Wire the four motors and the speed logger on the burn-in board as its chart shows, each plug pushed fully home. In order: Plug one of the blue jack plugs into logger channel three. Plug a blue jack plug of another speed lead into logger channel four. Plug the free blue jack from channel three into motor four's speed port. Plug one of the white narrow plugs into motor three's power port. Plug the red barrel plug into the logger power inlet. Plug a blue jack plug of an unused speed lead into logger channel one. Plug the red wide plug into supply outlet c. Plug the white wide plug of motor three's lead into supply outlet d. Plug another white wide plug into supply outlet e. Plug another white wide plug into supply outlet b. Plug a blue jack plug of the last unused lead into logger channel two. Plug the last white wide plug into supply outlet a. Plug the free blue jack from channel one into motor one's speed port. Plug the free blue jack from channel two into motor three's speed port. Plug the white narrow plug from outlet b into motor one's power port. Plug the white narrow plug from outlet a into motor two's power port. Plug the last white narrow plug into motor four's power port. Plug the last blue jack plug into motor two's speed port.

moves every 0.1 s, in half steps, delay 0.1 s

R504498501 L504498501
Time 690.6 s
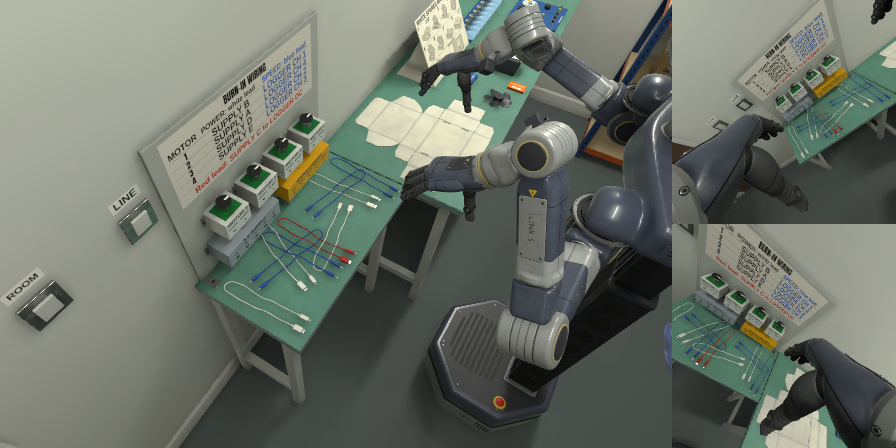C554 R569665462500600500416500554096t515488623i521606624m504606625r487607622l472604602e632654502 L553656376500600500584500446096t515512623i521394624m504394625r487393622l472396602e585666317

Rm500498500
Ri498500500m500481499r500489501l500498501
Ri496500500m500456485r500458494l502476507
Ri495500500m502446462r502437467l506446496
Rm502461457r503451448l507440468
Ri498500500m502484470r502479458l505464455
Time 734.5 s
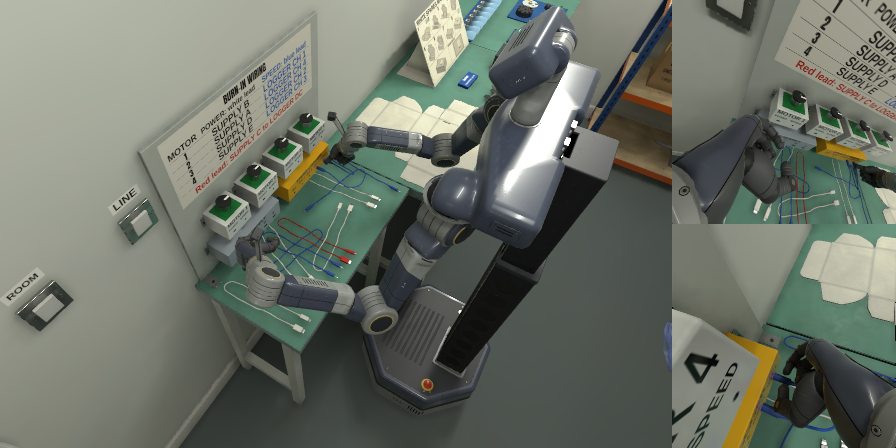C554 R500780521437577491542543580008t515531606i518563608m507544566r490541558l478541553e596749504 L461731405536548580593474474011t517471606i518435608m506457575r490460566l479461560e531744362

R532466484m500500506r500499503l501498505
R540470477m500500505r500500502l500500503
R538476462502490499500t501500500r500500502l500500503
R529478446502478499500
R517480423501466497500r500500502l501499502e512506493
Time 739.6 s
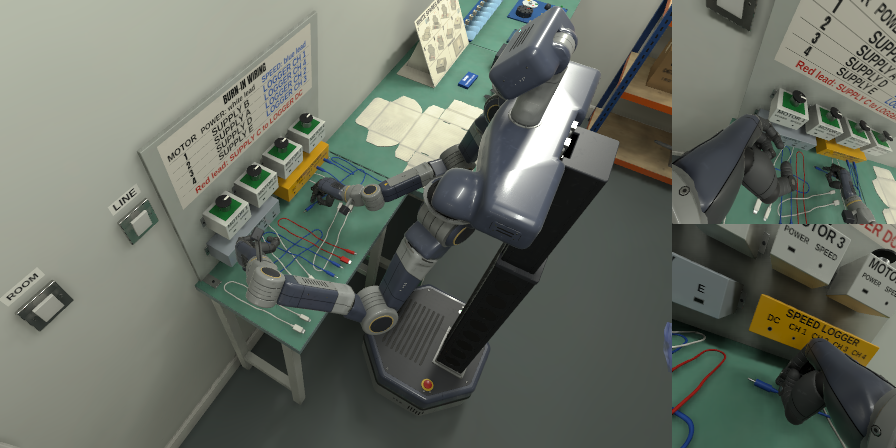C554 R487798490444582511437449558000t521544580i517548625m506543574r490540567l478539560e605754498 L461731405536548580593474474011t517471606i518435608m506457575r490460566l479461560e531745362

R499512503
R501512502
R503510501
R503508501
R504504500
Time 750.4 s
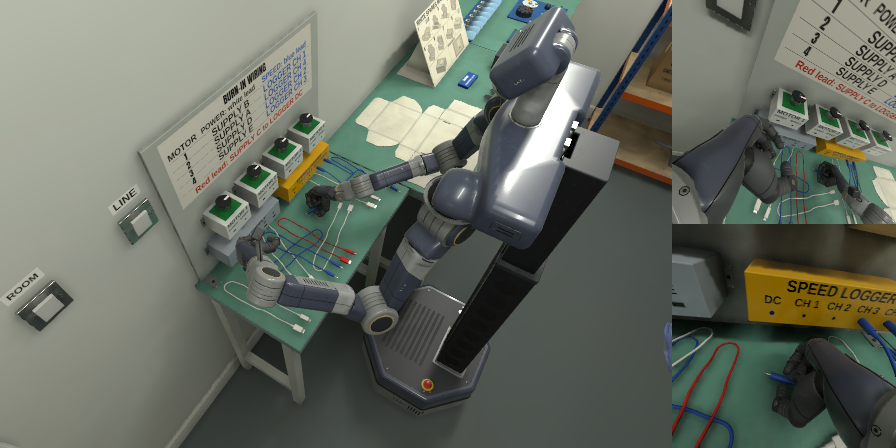C554 R487805483460588474438495578006t518532606i518562608m506543574r490540566l478539560e598751500 L461731405536548580593474474011t517471606i518435608m506457575r490460566l479461560e531745362

hold
Rt500505500i501495500
hold
Ri501495500
Ri500495500
Rt499499499i500498498r500500499l501500499
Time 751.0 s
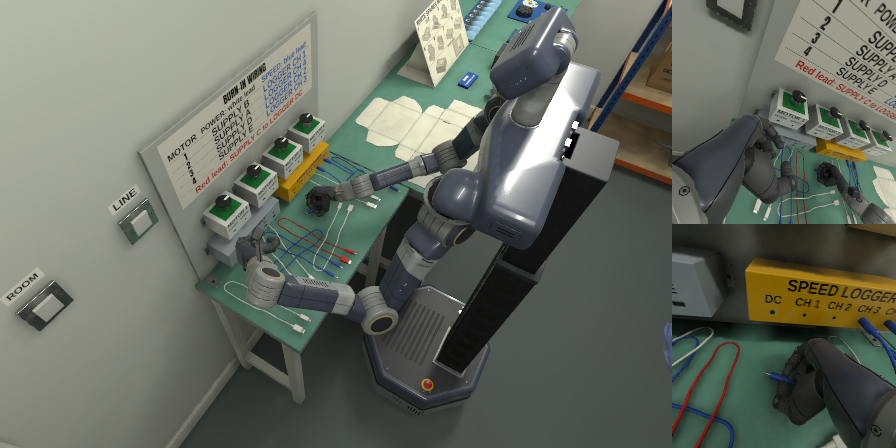C554 R487805483460588474438495578000t518535606i519557608m506543574r490540566l478539560e598751500 L461731405536548580593474474011t517471606i518435608m506457575r490460566l479461560e531745362

Rt500505497i501494496m500500497r500500497l501500498
Rt500510494i502490493l501500497
Rt501511495i502490494m500500497r500500497
R504498502t501512494i502489494m500500497r500500497l501500497
R504494502m500500497r500500497
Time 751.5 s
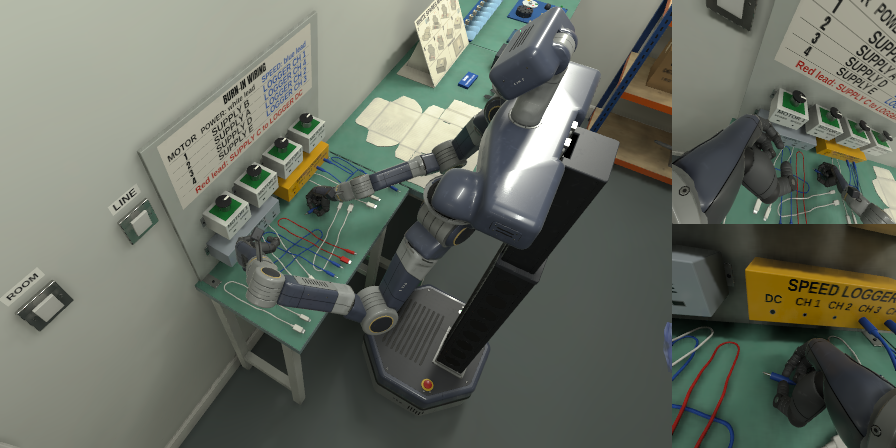C554 R487805483460588474438495578000t518536605i519556607m506543571r490540563l479539557e598751500 L461731405536548580593474474011t517471606i518435608m506457575r490460566l479461560e531745362

R504490500t500510495i501490495m500500497r500500497l500500498
R504484500t500506497i499493497m500500497r500500497l500500498
R503478501t501505498i500495498m500500497l500501498
R502474499m500500497r500501497l500501498e496494509
R506470499m500500497l500501498
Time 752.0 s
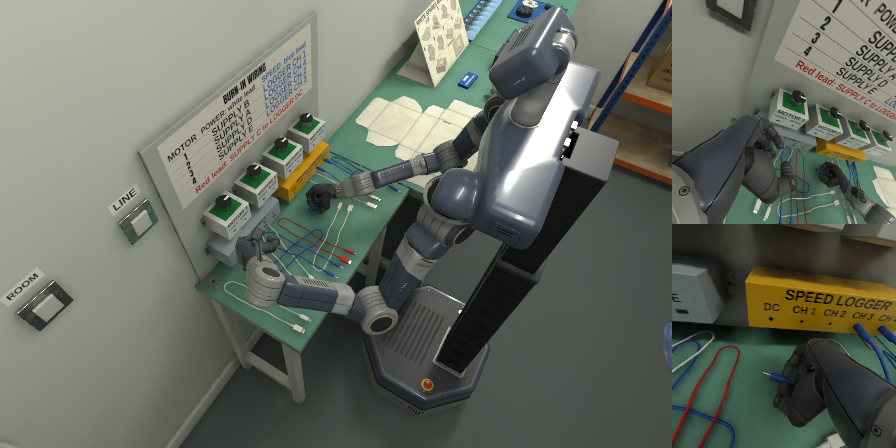C554 R487801483460588474438495578000t518536606i519556608m506543565r490540558l479540553e599751501 L461731405536548580593474474011t517471606i518435608m506457575r490460566l479461560e531745362

R517468493i500495497m500501498
R531464482
R548454474m500501499r500502499l500501499
R558450468
R559450466t501507496i502493496
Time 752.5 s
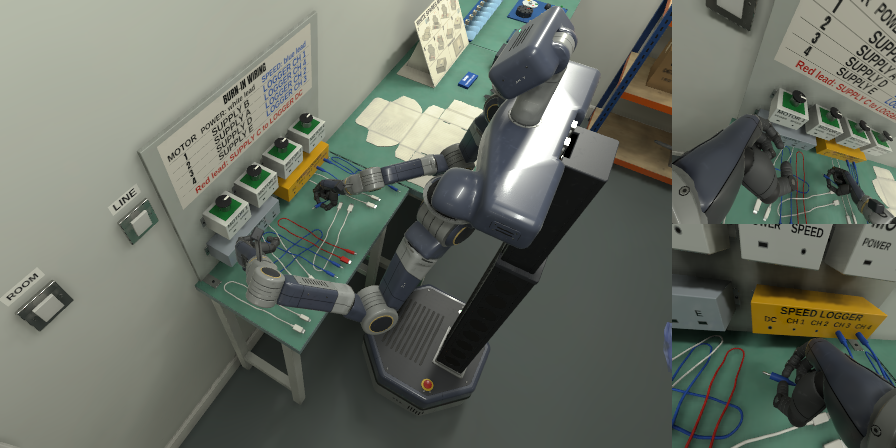C554 R496789478460588474438495578000t518536606i519556608m506545563r490542556l478541551e608755496 L461731405536548580593474474011t517471606i518435608m506457575r490460566l479461560e531744362

R550458471t501509496i502492496r499501500e538512473
R534472483t501510495i502491495
R518486492t501511494i501489494
Rt501510495i500490494r500501499
Rt500506497i499494496l500501500
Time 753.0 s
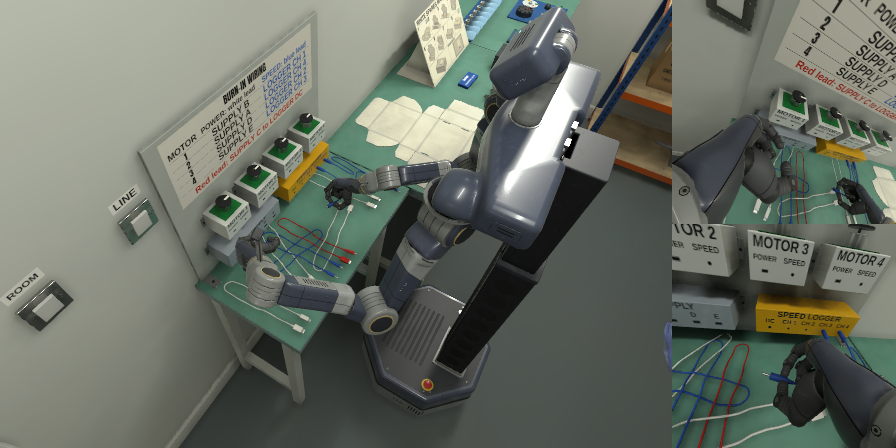C554 R504783473460588474438495578000t518536606i519556608m506545563r490543556l478541551e614756491 L461731405536548580593474474011t517471606i518435608m506457575r490460566l479461560e531745362

Rt501505497i501495497
Ri501495497
hold
hold
B496500500
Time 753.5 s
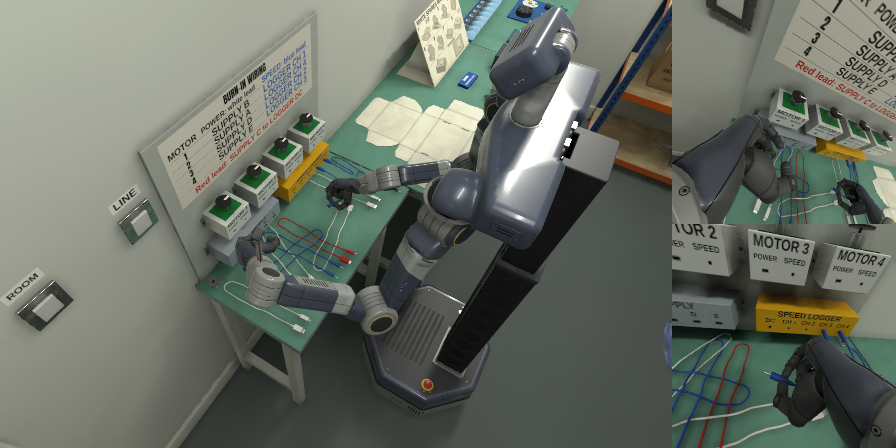C554 R504783473460588474438495578000t518536606i519556608m506545563r490544556l478542551e614756491 L461731405536548580593474474011t517471606i518435608m506457575r490460566l479461560e531745362

B484500500
B471499500
B467499500
B474499500
hold
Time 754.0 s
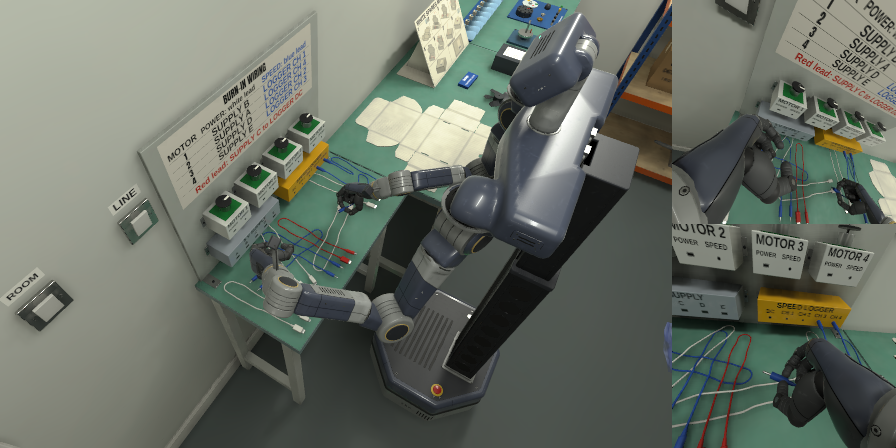C554 R517782466460588474438494578000t518536606i519556608m506545563r490544556l478542551e626757484 L474730397535548580593475474011t517471606i518435608m506457575r490460566l479461560e543745356

hold
R485508511
hold
hold
hold
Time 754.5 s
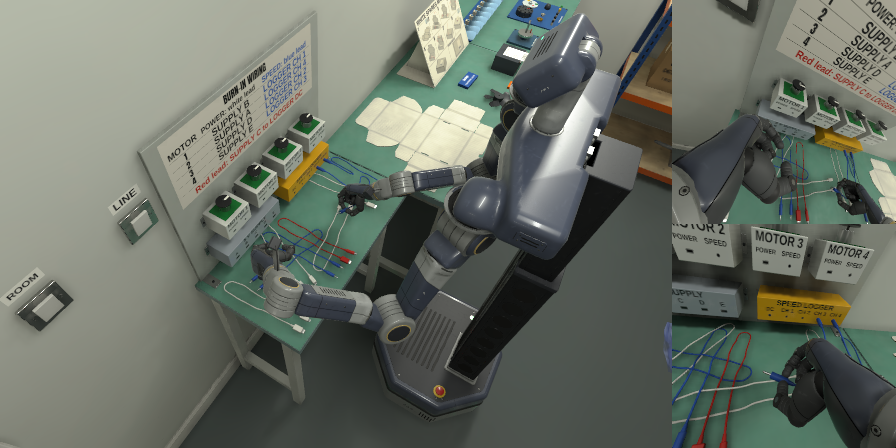C554 R514783467461588474438496578000t518536606i519556608m506545563r490544556l478542551e625756485 L471732399536548580593473474011t517471606i518435608m506457575r490460566l479461560e542744356

hold
hold
hold
hold
hold
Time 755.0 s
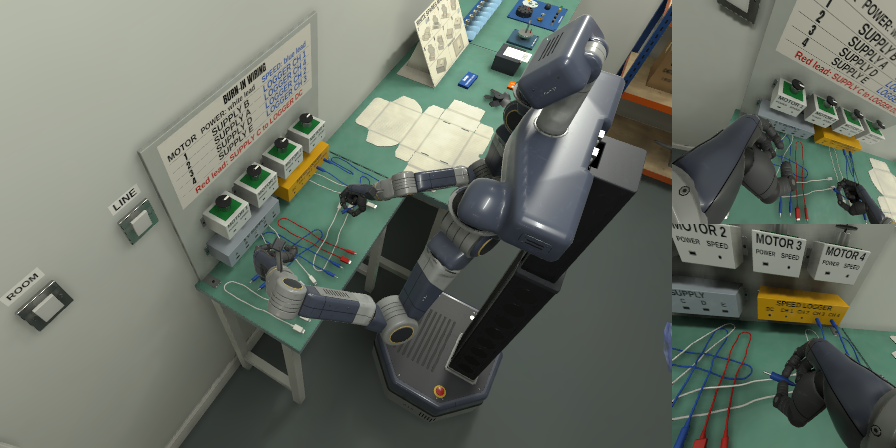C554 R515783467460588474438495578000t518536606i519556608m506545563r490544556l478542551e626756485 L472731399536548580593474474011t517471606i518435608m506457575r490460566l479461560e542745356

hold
R505482501498502501500
R501466506496506500500
R494452517488510503500
R489444529482514506500
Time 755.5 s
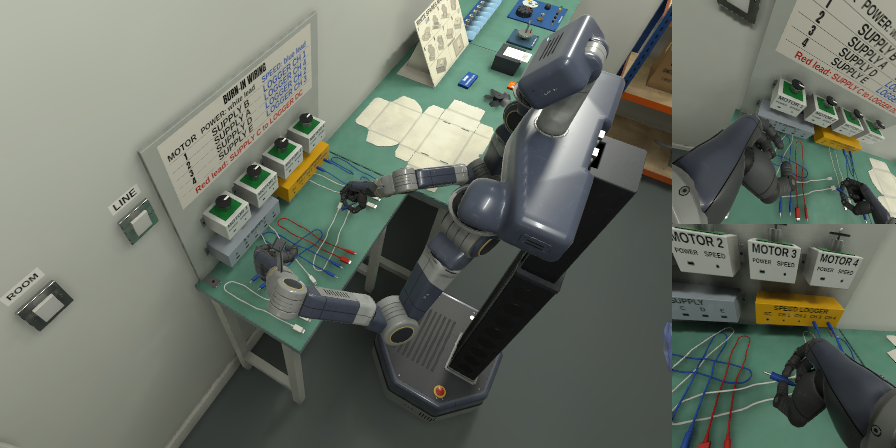C554 R515776468458586472441498581000t518536606i519556608m506545563r490544556l478542551e623756487 L473731398536548580593474474011t517471606i518435608m506457575r490460566l479461560e543745356

R488440542479524508500
R489444553475532505500
R491450561476538502500
R494456561481544499500
R498464559486546496500e450480529
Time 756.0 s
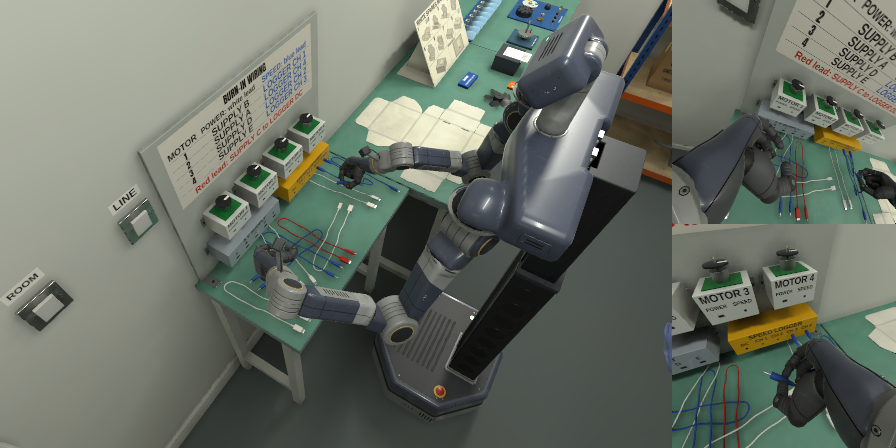C554 R511762483446579470470514594000t518536606i519556608m506545563r490544556l478542551e615753493 L473731398536548580593474474011t517471606i518435608m506457575r490460566l479461560e543745356

R499470558487548494500t500506497e447476529
R499472558489548493500t500505498
R500474556488548491500t500506497
R498476557488548491500t501505497
R497478558488546491500
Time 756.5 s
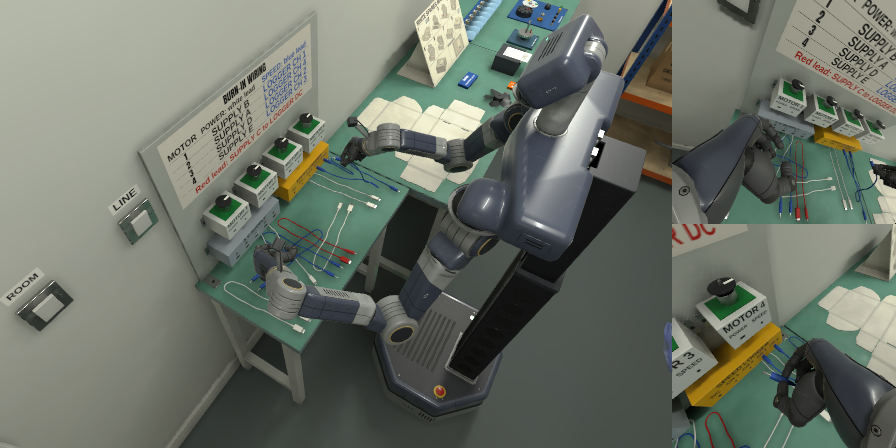C554 R510754499441580488516527595000t518536606i519556608m506545563r490544556l478542551e600746498 L473731398536548580593474474011t517471606i518435608m506457575r490460566l479461560e543745356

R493484555488540491500
R490490550489534493500t500505498
R485498541493528495500
R483504533494520497500
R485508522497512499500
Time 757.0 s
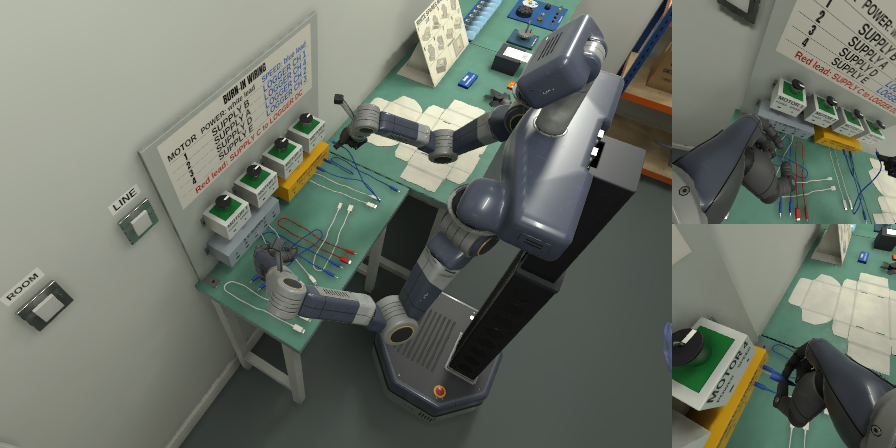C554 R507753511444583497544533583000t518535606i519556608m506545563r490544556l478542551e591740500 L473731398536548580593474474011t517471606i518435608m506457575r490460566l479461560e543745356

R489506513498508501500
R497502506
R501500502
hold
hold
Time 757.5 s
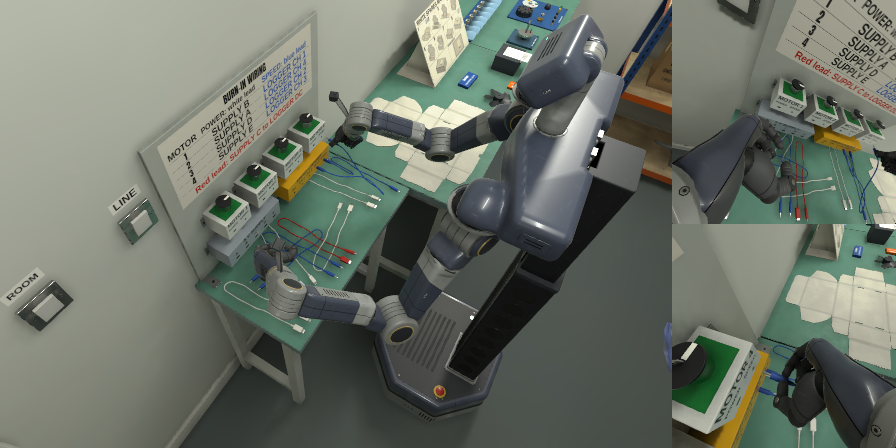C554 R504754514444583499548534581000t518535606i519556608m506545563r490544556l478542551e588738500 L473731398536548580593474474011t517471606i518435608m506457575r490460566l479461560e543745356

hold
hold
hold
hold
R499500505498498497500
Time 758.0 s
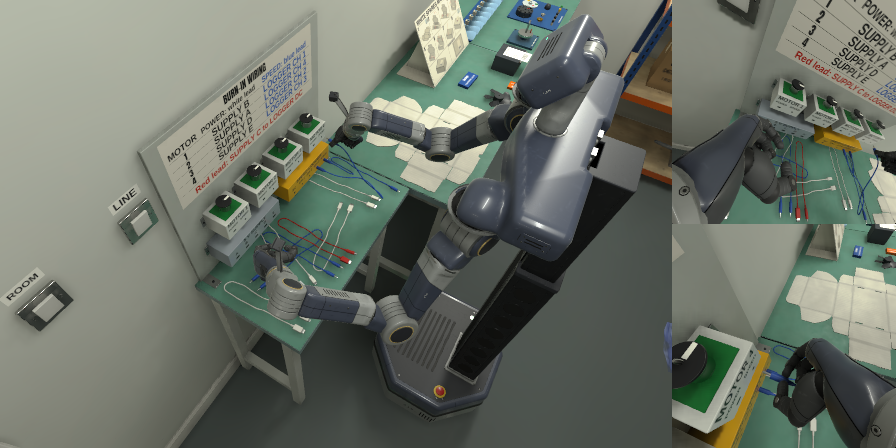C554 R504754514444583499548534581000t518535606i519556608m506545563r490544556l478542551e588738500 L473731398536548580593474474011t517471606i518435608m506457575r490460566l479461560e543745356

R495500507495498491500e484480512
R493498509494496490500
R494500510494496490500
R495500507
R496498505
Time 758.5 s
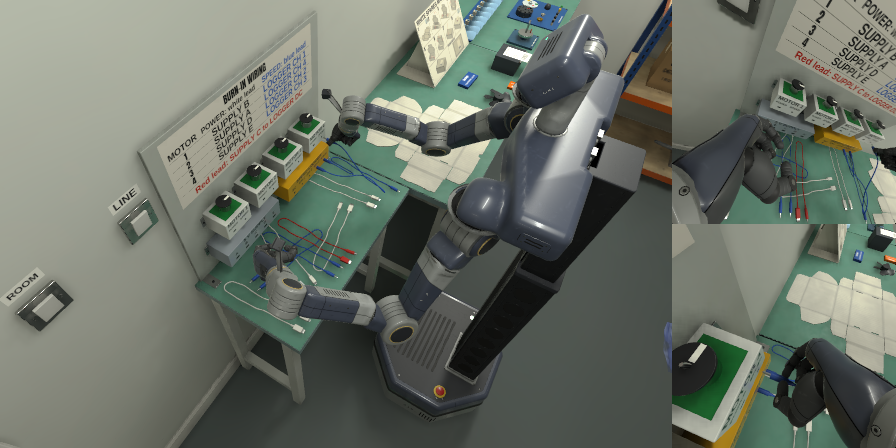C554 R502755516451587494549534580000t518535606i519556608m506545563r490544556l478542551e585734502 L473731398536548580593474474011t517471606i518435608m506457575r490460566l479461560e543744356

R498498504
R498498504
hold
R499498503
R499498503
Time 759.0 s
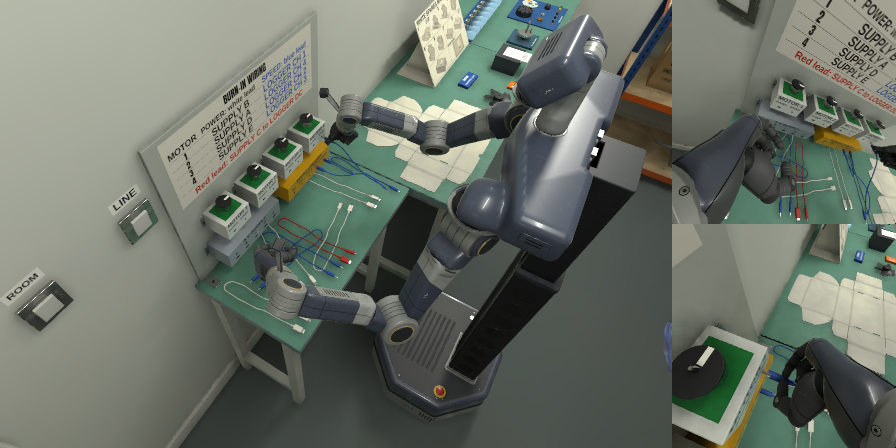C554 R501754517451587493549534580000t518535606i519556608m506545563r490544556l478542551e584733502 L473731398536548580593474474011t517471606i518435608m506457575r490460566l479461560e543745356

R498498501
hold
hold
hold
hold
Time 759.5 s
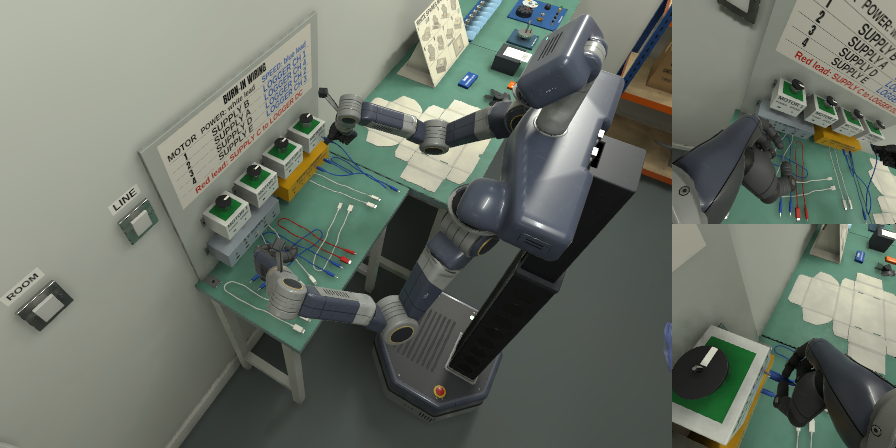C554 R500754517451587493549534580000t518535606i519556608m506545563r490544556l478542551e583733502 L473731398536548580593474474011t517471606i518435608m506457575r490460566l479461560e543745356

hold
R501500502501500502500t501507497i501494497
R499500503503502505500t502510495i502491495r500500501l501499501
R498496504503504510500
R494494506503504510500t502513493i502488493
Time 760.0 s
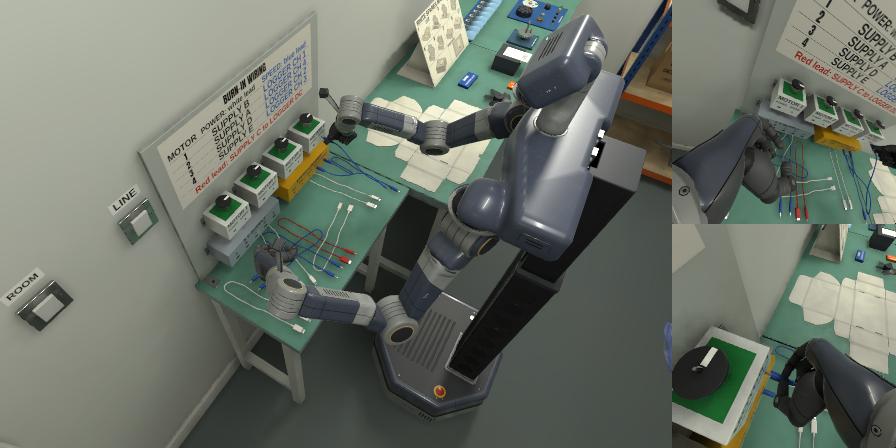C554 R500754517447585496549534580000t518536606i519556608m506545563r490543556l478542551e584733502 L473731398536548580593474474011t517471606i518435608m506457575r490460566l479461560e543744356

R492496507503502505500t502515491i502486491r500500499
R490498506t502517489i502483488
R489498504501500502500t503519488i502481486
R490498506t505521486i504479484
R488498507i505479483l500501500
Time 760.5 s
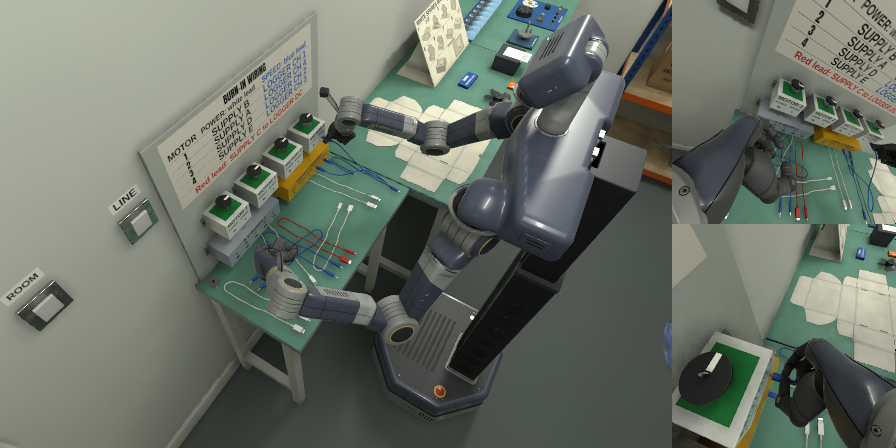C554 R498754518446584498549534580000t516537605i518556608m506545563r490543556l478541551e583733502 L473731398536548580593474474011t517471606i518435608m506457575r490460566l479461560e543744356

R486498508t506521486
hold
R492498507
hold
hold
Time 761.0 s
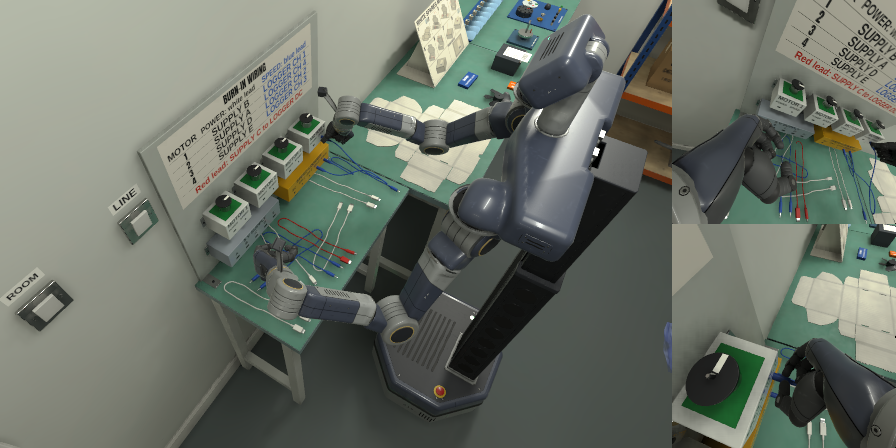C554 R497754518446584498549534580000t516537605i518556608m506545563r490543556l478542551e583732502 L473731398536548580593474474011t517471606i518435608m506457575r490460566l479461560e543744356

R499498503t504517490i504483489 L517502506499500503500t500499500
R503498501500500500500t501506497i501494497 L530508515499502505500t501496499i501504499m500500499r500500499l500500499
Rt500499500i500501500 L534526538498502508500t500498500i500502500r500500499l501500500
R503498501t500498500i500502500 L531544561496502509500t501494498i501506498m500500498r500500499l500500499
R504492500t500496501i500503500 L530558582495504512500t500501500i499500500m500500501r500500501l500500501
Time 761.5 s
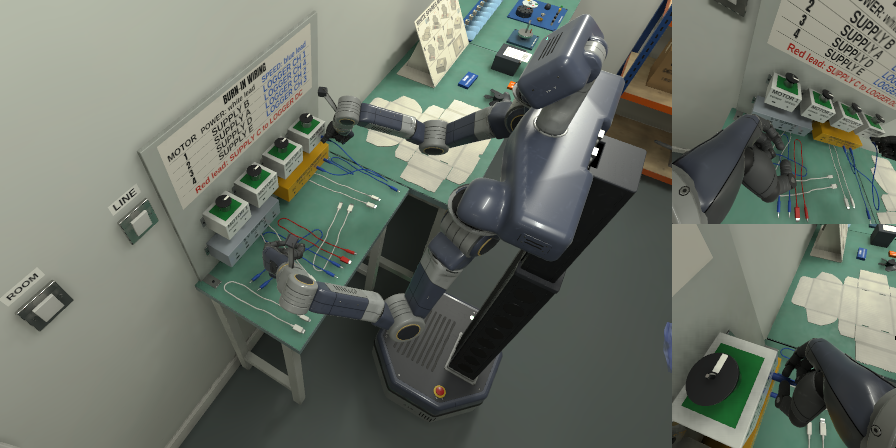C554 R497754518446584498549534580001t516536605i518558609m506545563r490543556l478542551e583732502 L479737406534552579594478473006t518468605i518438607m506457573r490460565l479461559e550750361

R506484499t500495501i499504500 L528568595494504513500t500502501m500500501
R513474495t500497500 L529572601492502514500
R522466490i500503500m500499504r500498503l501498502 L532572602491502512500i500499501
R534466483t501500500i500501499m500499506r500499503l500499503 L534570601488504512500
R543468479m500500507r500498506l501498505 L535570600484504512500
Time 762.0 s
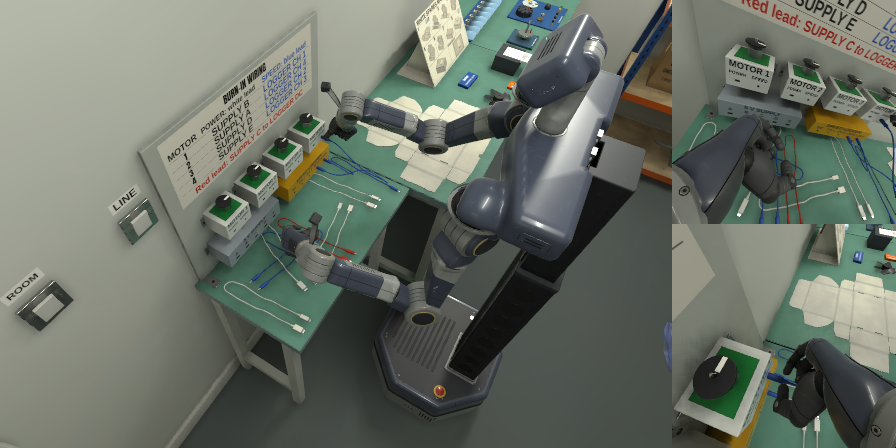C554 R500748517446584498549534580006t516532606i518562608m506544565r490542558l478541552e583732502 L486756431531560574595486471008t518470606i518437608m506457574r490460566l479461560e563756372

R553470483502492503500m500500506r500499504l500499503e525516511 L540570600483502510500
R560470492504484507500m500500505 L543568600483502510500
R575462509506476510500r500500502l500500502 L547566600483502510500
R587454526508466514500m500500502r500500502 L549568599480502509500
R589454538509460516500r500500502 L549568596479502508500
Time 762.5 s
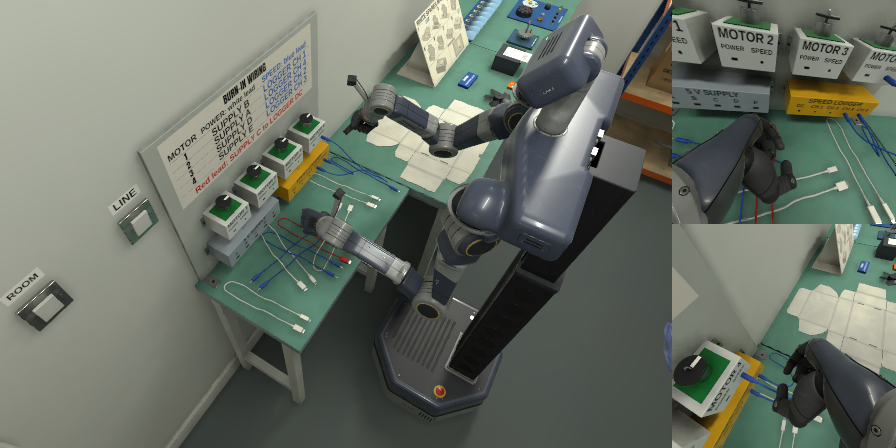C554 R520737516440579491531533589006t517532606i518563608m506544573r490541563l478540557e597741506 L498778461526576559595491470008t518470606i518437608m506457574r490460566l479461560e571757377

R583456542508458518500r500500502l501500502 L550566593480502505500e457496502
R575458544505458520500 L546562582481500504500e446494506
R569460547503456521500 L538556568484500505500
R568460548501454522500r500499501l500499501 L530548555489502504500
R566460549501454522500e556504509 L522540538492500502500
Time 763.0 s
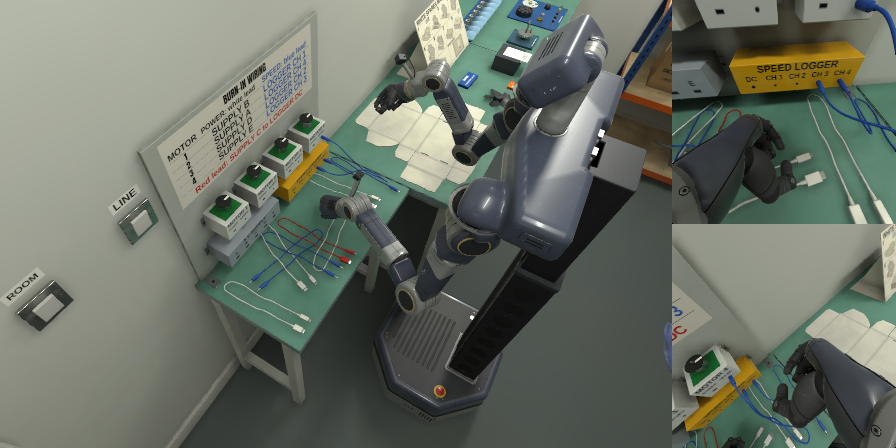C554 R540725528434568467485531594006t517532606i518563608m506543574r490541566l479539559e618748507 L510795482524586546594490469008t518470606i518437608m506457574r490460566l479461560e559756380

R563460551499454522500 L515530521494500501500
R559460553494454522500 L508520509497500502500
R552462553493458520500 L502510503498500501500
R543466549494464517500
R529474541495472512500
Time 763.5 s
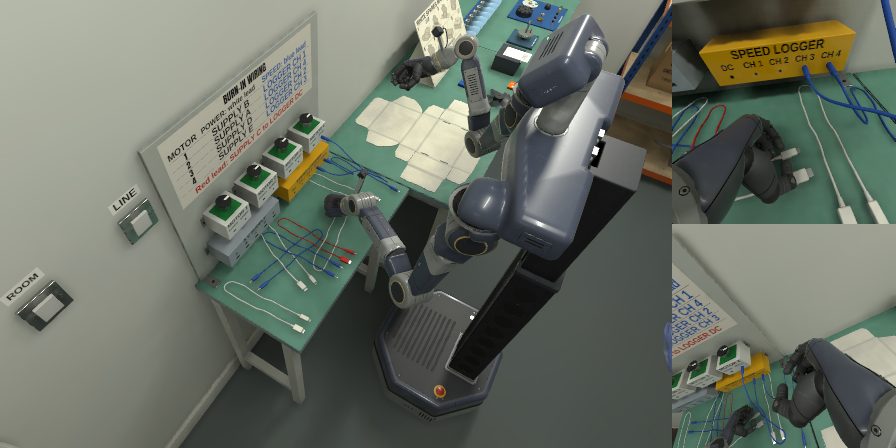C554 R555714543441553440444527578006t517532606i518563608m506543574r490540566l479539560e626744515 L512800486524587543595490469008t518470606i518437608m506457574r490460566l479461560e556755382

R515480533496478509500
R503486521497486506500
R495492512498490504500
R495496503
R499498498499500503500
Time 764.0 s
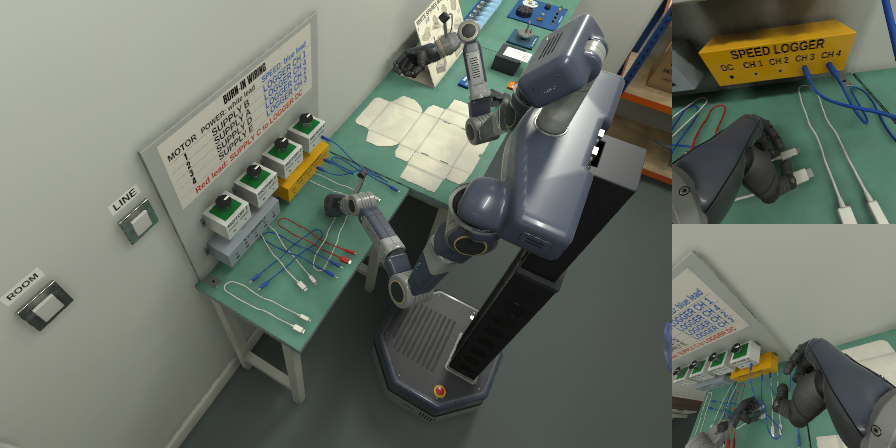C554 R557711548447548430433526569006t517532606i518563608m506543574r490540566l479539560e626739521 L512800486524587543595490469008t518470606i518437608m506457574r490460566l479461560e556755382

hold
hold
hold
hold
R499498494 L500500496
hold
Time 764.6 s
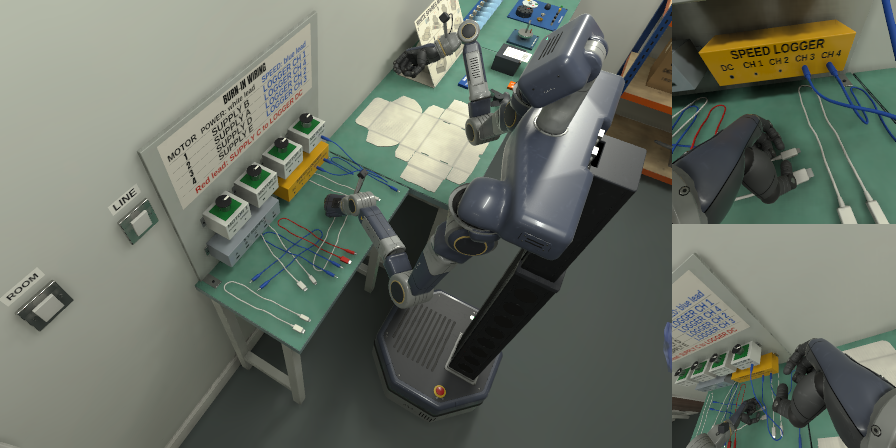C554 R557711548446548431433525570006t517532606i518563608m506543574r490540566l479539560e626740520 L512800485524587543595490469008t518470606i518437608m506457574r490460566l479461560e556755382

hold
hold
L498502501
L495506503
L493506504
R500498496 L495506503500502500500
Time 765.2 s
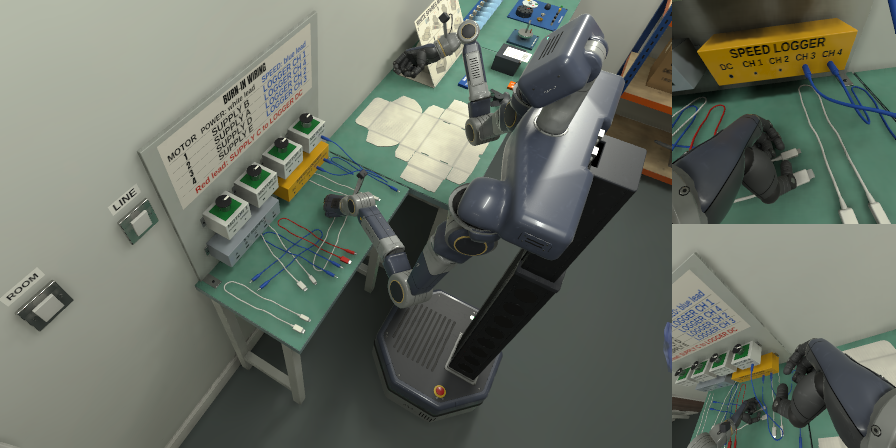C554 R557711548446548431433526570006t517532606i518563608m506543574r490540566l479539560e626740520 L511801486524587543595489469008t518470606i518437608m506457574r490460566l479461560e555755383

L497510499
L501516497
L502516496
L502512499
hold
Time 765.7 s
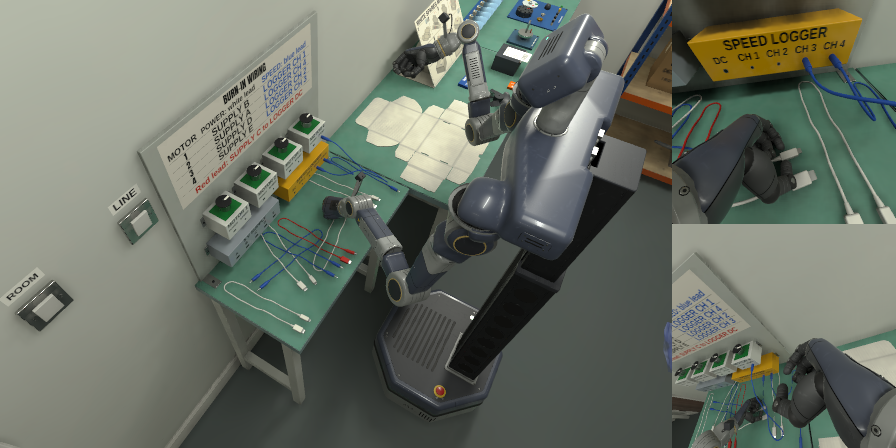C554 R556711548446548431433526570006t517532606i518563608m506543574r490540566l479539560e626740520 L510804486524587542594489468008t518470606i518437608m506457574r490460566l479461560e555754383

hold
hold
Lt499495501i500505500
hold
Lt499496500i500505500
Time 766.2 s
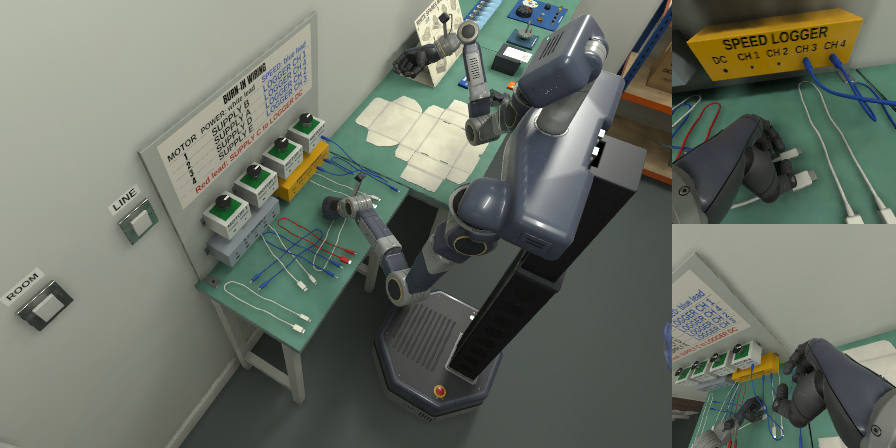C554 R556711548446548431433525570006t517532606i518563608m506543574r490540566l479539560e626740520 L510804487524587543594489468005t518467606i518439608m506457574r490460566l479461560e554754383

Li501505500
Lt499502499i500502499
L502506496t500499498i501504497m500500498r500500498l500500498
Lt500495497i501505496m500500497r500500497l501500497
Lt500494498i501505497m500500497r500500497
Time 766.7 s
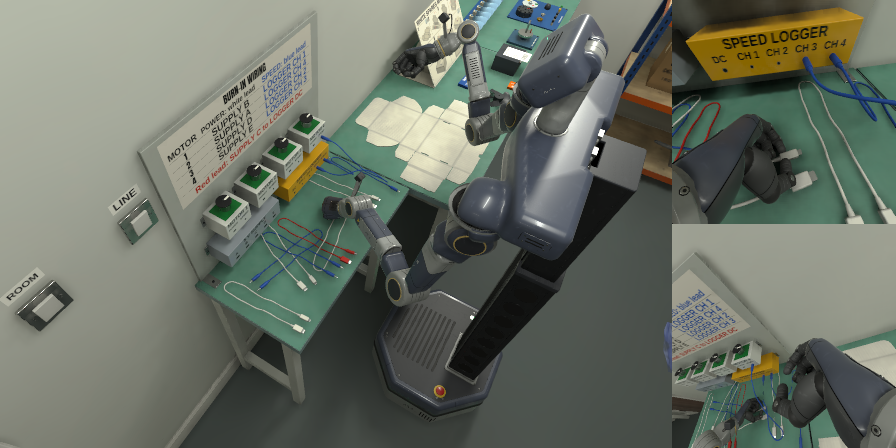C554 R556711548446548431433526570006t517532606i518563608m506543574r490540566l479539560e626740520 L510805487524587542594489468002t519466605i519442607m506457572r490460565l479461558e554754383

L502500496t500494498i501507497m500500497r500500497l501499497
L501492497m500500497r500500497
L497488495501500506500m500500497r500500497l501500498
L489488490506500518500t500497499i501505498m500500497r500500497l500500498
R502498496 L491496489507500519500t499498499i500503498m500500497l500500498
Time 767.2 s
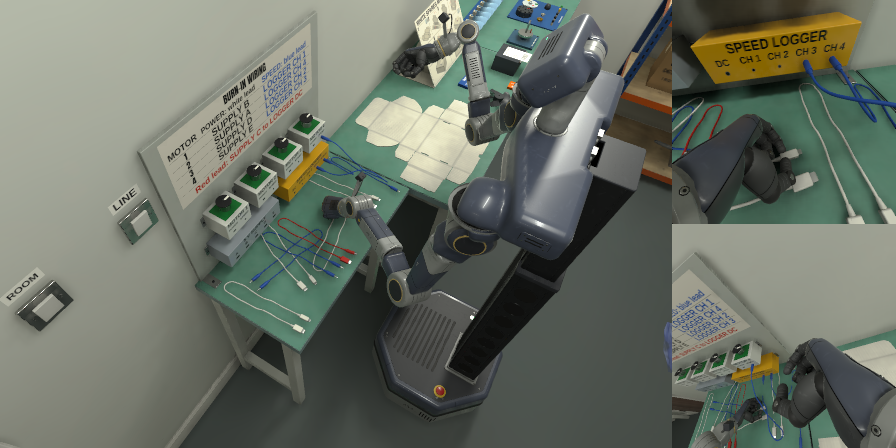C554 R556711548446548431433526570006t517532606i518563608m506543574r490540566l479539560e626740520 L509803486519588544595496468001t519466606i518442608m507457568r490460560l479460554e557755382

L498506492r500499498l500499498
L500508496i501503498m500499499l500499499
Lr500498499
hold
hold
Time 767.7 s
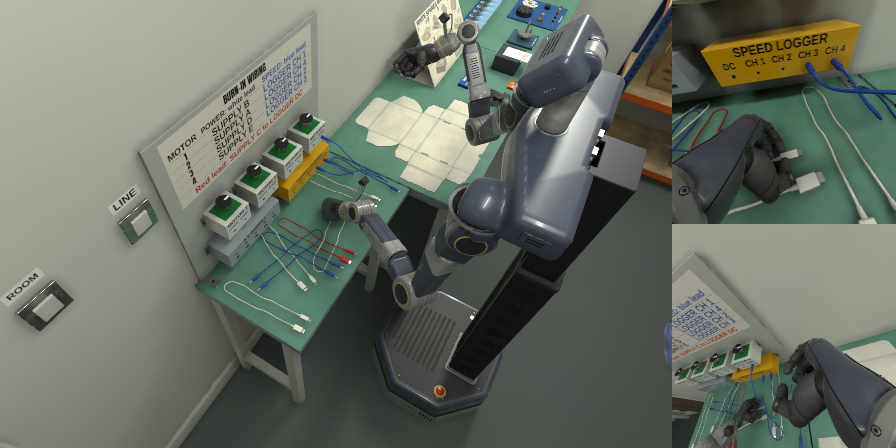C554 R556711548446548431433526570006t517532606i518563608m506543574r490540566l479539560e626740520 L508804485515588545595500468002t518466606i519442608m507456566r490458558l479459553e559756381

hold
L501502497t500499500
Li500501500
L501504497t500501500i500499500
L501506497t500503500i500498500
